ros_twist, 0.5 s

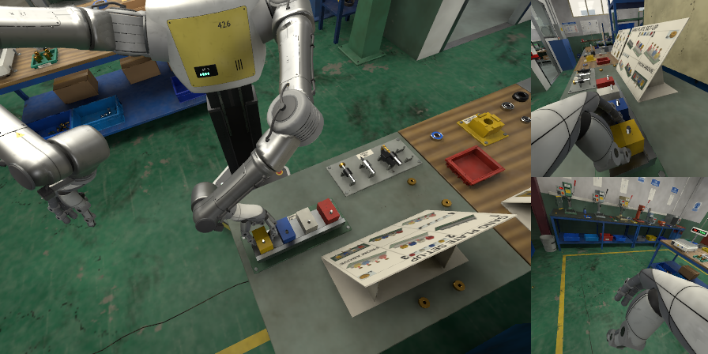R 541 -402 337, 35 -12 -93, -49 -87 -7, 51, tips 13 17 134, 26 84 135, 7 84 136, -11 43 71. L 589 18 82, 45 10 -89, 23 -97 1, 38, tips 14 -24 134, 26 -77 135, 6 -78 135, -11 -46 60. Base. Camera 886 43 880, -55 3 -84, 18 98 -9

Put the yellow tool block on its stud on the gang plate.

right_twist: {linear: {x: 0.000, y: 0.000, z: 0.000}, angular: {x: 0.00, y: 0.00, z: 0.00}}
right_gripper: {position: 0.050}
right_thumb: {thumb_x: 0.000, thumb_y: 0.000, thumb_z: 0.000}
right_index: {index_x: 0.000, index_y: 0.000, index_z: 0.000}
right_middle: {middle_x: 0.000, middle_y: 0.000, middle_z: 0.000}
right_ring: {ring_x: 0.000, ring_y: 0.000, ring_z: 0.000}
left_twist: {linear: {x: 0.000, y: 0.000, z: -0.004}, angular: {x: 0.00, y: 0.00, z: 0.00}}
left_gripper: {position: 0.023}
left_thumb: {thumb_x: 0.000, thumb_y: 0.000, thumb_z: 0.002}
left_index: {index_x: 0.000, index_y: 0.000, index_z: 0.000}
left_middle: {middle_x: 0.000, middle_y: 0.000, middle_z: 0.000}
left_ring: {ring_x: 0.000, ring_y: 0.000, ring_z: 0.000}
cmd_vel: {linear: {x: 0.000, y: 0.000}, angular: {z: 0.000}}
